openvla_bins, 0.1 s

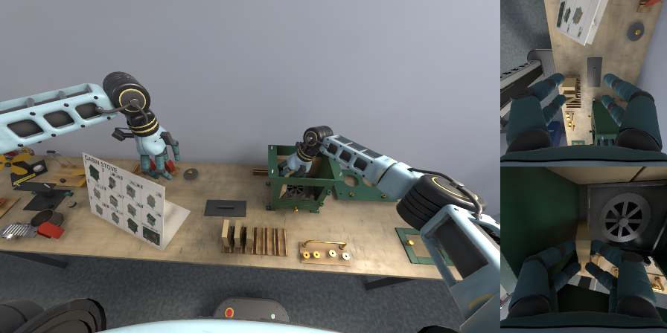R 147 48 713, -28 63 73, 96 22 18, 20, tips 18 -19 130, 19 18 131, -19 10 129, -19 -12 129. L -244 -2 524, 0 64 77, 6 -76 64, 55, tips 18 36 131, 19 -35 131, -19 -36 131, -19 36 131. Base. Camera 787, 0 -64 -77

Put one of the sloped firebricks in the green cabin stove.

128 128 128 128 128 128 70 128 128 128 128 128 128 128 128 128 128 128 128 128 128 128 128 128 128 124 128 128 128 128 128 128 128 128 128 128 128 128 128 128 128
